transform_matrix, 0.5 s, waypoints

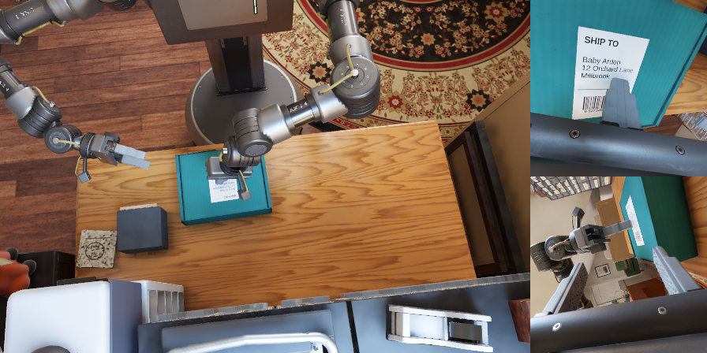R 467 -266 140, 34 92 -18, -7 -16 -98, 80. L 530 -75 84, 1 -38 -93, 2 -93 38, 0. Base. Camera 862 39 1160, -29 1 -96, 12 99 -3
right matrix: 0.937 -0.066 0.342 0.467 -0.349 -0.165 0.923 -0.266 -0.005 -0.984 -0.177 0.140; gripper: 0.080
left matrix: 1.000 0.024 0.011 0.530 0.026 -0.926 -0.376 -0.075 0.002 0.376 -0.927 0.084; gripper: 0.000
base: 0.000 0.000 0.000

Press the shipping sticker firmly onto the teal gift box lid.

right matrix: 0.937 -0.066 0.342 0.467 -0.349 -0.165 0.923 -0.266 -0.004 -0.984 -0.178 0.141
left matrix: 1.000 0.024 0.012 0.567 0.027 -0.926 -0.376 -0.074 0.002 0.376 -0.927 0.081
